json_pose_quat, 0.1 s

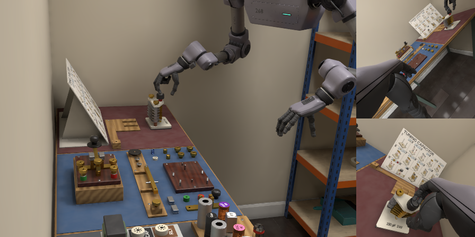R 277 -383 159, 7 -6 -100, 67 -74 10, 40, tips 15 18 124, 23 72 124, 5 74 124, -11 40 66, -27 38 60. L 369 287 188, 3 -4 -100, -64 77 -5, 96, tips 15 12 123, 26 -105 124, 5 -106 125, -16 -106 122, -40 -102 103. Base. Camera 1701 851 721, -73 -59 -34, -64 76 5
{"right": {"position": [0.277, -0.383, 0.159], "rotation": [0.043, 0.932, 0.360, 0.022], "gripper": 0.040, "thumb": [0.015, 0.018, 0.124], "index": [0.023, 0.072, 0.124], "middle": [0.005, 0.074, 0.124], "ring": [-0.011, 0.040, 0.066], "little": [-0.027, 0.038, 0.060]}, "left": {"position": [0.369, 0.287, 0.188], "rotation": [0.009, -0.340, 0.940, -0.026], "gripper": 0.096, "thumb": [0.015, 0.012, 0.123], "index": [0.026, -0.105, 0.124], "middle": [0.005, -0.106, 0.125], "ring": [-0.016, -0.106, 0.122], "little": [-0.040, -0.102, 0.103]}, "base": [0.000, 0.000, 0.000]}

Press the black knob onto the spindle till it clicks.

{"right": {"position": [0.272, -0.380, 0.143], "rotation": [0.026, 0.933, 0.359, 0.010], "gripper": 0.047, "index": [0.024, 0.080, 0.126], "middle": [0.005, 0.079, 0.127], "ring": [-0.012, 0.040, 0.065], "little": [-0.027, 0.038, 0.059]}, "left": {"position": [0.369, 0.289, 0.189], "rotation": [0.009, -0.340, 0.940, -0.025]}}
